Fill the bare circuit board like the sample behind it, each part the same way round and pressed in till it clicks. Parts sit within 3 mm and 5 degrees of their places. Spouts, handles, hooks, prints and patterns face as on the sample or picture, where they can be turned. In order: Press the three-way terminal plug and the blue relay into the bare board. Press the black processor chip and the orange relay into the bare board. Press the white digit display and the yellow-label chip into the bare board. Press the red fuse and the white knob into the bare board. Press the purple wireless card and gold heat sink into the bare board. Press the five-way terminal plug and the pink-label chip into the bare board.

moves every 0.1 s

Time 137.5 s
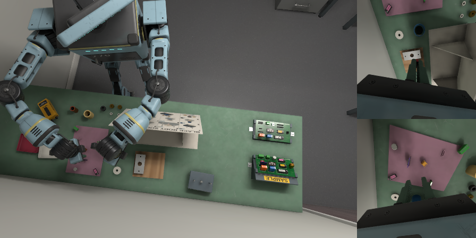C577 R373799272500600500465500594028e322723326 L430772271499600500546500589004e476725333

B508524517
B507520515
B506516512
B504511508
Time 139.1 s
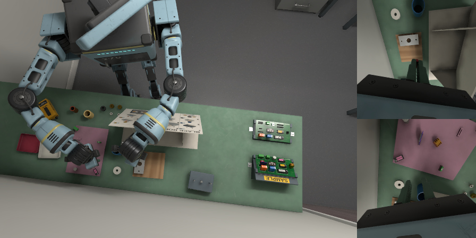C577 R387799267500600500460500592028e336724319 L449771270499600500541500591004e491725334

R459501484500501500500
R452502481
R449508480
R452515481
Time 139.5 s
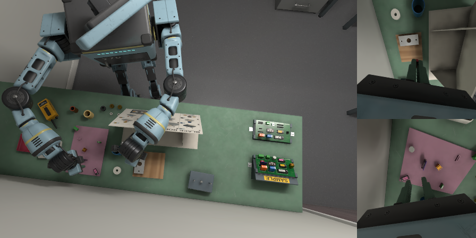C577 R367800259501600500461500592028e328727321 L449771270500600500541500591004e491725334

R459524484500501500500
R468529487
R480524492
R489515496
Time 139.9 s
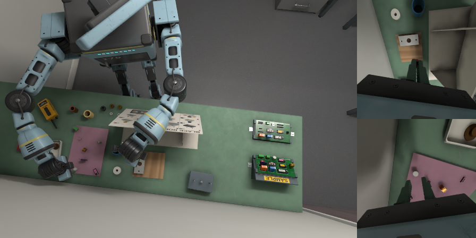C577 R354810254501600501462500592028e326735321 L449771270500600500541500591004e491725334

R496507498
hold
hold
hold
R500502500
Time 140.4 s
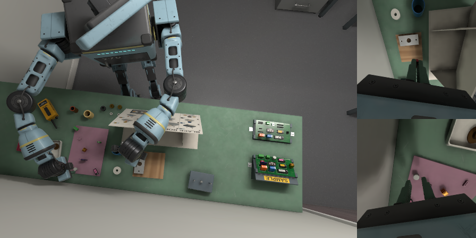C577 R352813253501600500462500592028e326736321 L449771270500600500541500591004e491725334

R500505500
R500510500
R500514500
R500516500
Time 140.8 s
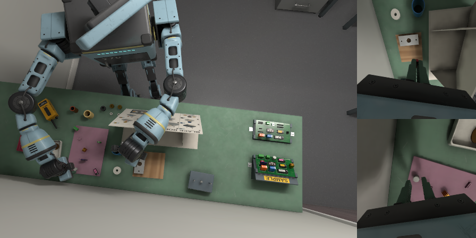C577 R352817253501600500462500592028e327738321 L449771270500600500541500591004e491725334

R501516500
R501512500
R500507500
R499503500
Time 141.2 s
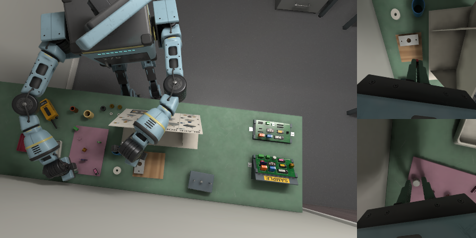C577 R352822253500600500462500592028e328741320 L449771270500600500541500591004e491725334

R500501500
hold
R500500500500500500473
hold
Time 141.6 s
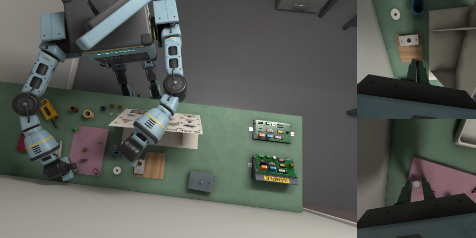C577 R352822253500600500462500592019e328741320 L449771270500600500541500591004e491725334

hold
hold
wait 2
R500497500
R500493500
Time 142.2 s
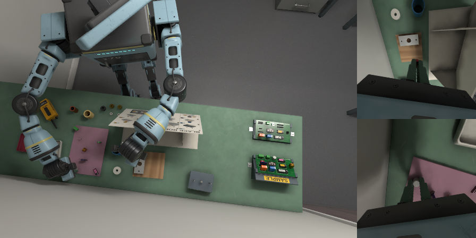C577 R352822253500600500462500592017e328741321 L449771270500600500541500591004e491725334

R500487500
R501482500
R505475501500497500500e497483502
R509469503500494500500e497479502
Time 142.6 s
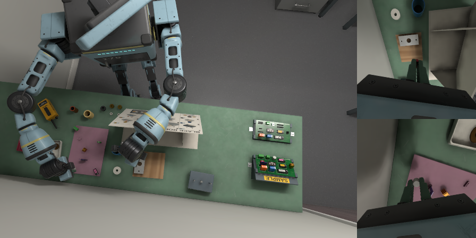C577 R353812253501600500459501591017e326736321 L449771270500600500541500591004e491725334

R514464506500490500500e496478503
R519461509500488500500e497478503
R526460511500486500500e501477502
R531460512501486500500
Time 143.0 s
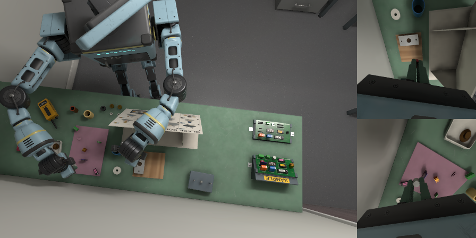C577 R363796257501600499442501582017e325726322 L448771270500600500541500591004e491725334

R535461514501486500500
R536461515500486500500
R537464515500486500500
R536467515500485500500
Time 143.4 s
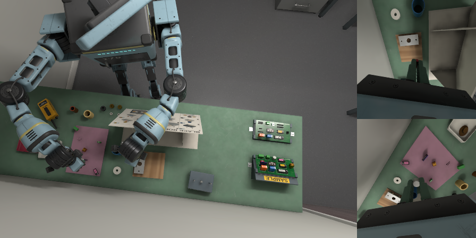C577 R376781263500600499428501570017e329717323 L449771270500600500541500591004e491725334

R532474513501485500500
R527481511501486500500
R521487508500486500500
R515493506500486500500
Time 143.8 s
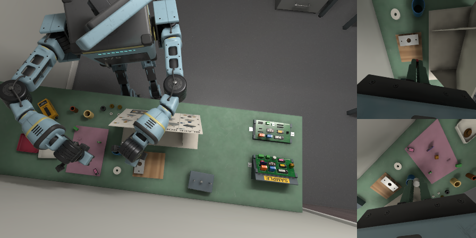C577 R388772268500600500415500552017e335713322 L449771270500600500541500591004e491725334

R508497504500486500500
R504500502500486500500
R501501500500486500500
R500500500501486500500
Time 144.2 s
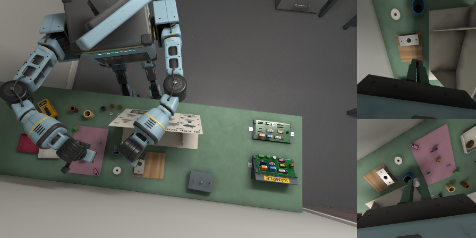C577 R391771269500600500405500530017e336713322 L449771270500600500541500591004e491725334

R500500500500486500500
R500500500500488500500
R499500500500491500500
R500500500500495500500
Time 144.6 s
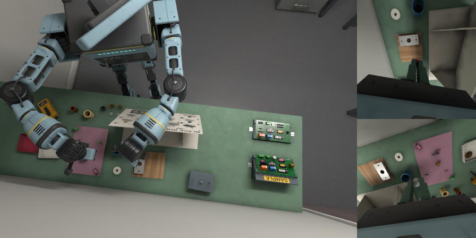C577 R391771269500600500401500514017e336714321 L449771270500600500541500591004e491725334

R500500500500498500500
hold
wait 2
B501502502
B502506504
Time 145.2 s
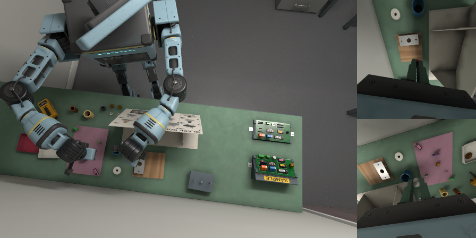C577 R391771269500600500401500513017e336714321 L449771270500600500541500591004e492725334

B503509506
B505512508
B506515509
B507517511
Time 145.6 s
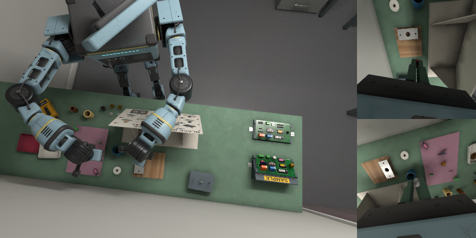C577 R400771267500600500401500511017e343714318 L458771269500600500538500592004e499725335

B507520513
B508523515
B509525517
B510527518
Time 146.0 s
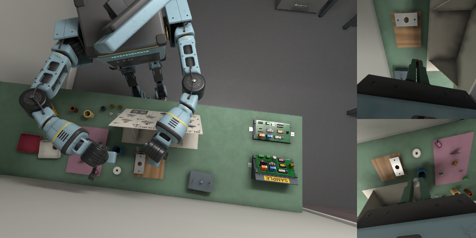C577 R414771265500600500400500507017e358714313 L472771269500600500535500594004e512725336

B511529519
B512531520
B513533522
B513534523
